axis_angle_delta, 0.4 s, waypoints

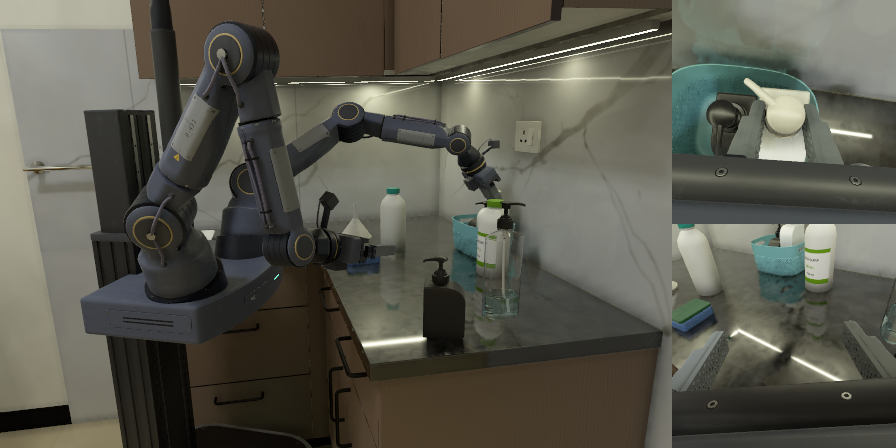R 426 -43 158, 46 86 -21, 88 -47 0, 101. L 726 436 168, 51 26 -82, 45 -89 -1, 32. Base. Camera 576 -926 411, -23 95 -22, 97 23 -3

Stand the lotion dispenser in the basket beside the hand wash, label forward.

right rotation: 0.23 -0.97 -0.02 0.1
left position: -0.1 0.2 -4.0; rotation: -0.24 0.45 -0.86 0.1; gripper: 0.0
base: 0.0 0.0 0.0
